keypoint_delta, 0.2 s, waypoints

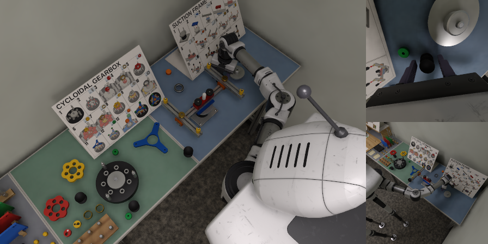R 193 1193 843, -5 99 -11, 91 0 -42, 53. Base. Camera 1227, 1 89 45, 100 -1 0

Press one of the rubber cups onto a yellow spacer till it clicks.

R500500500496500502504500498
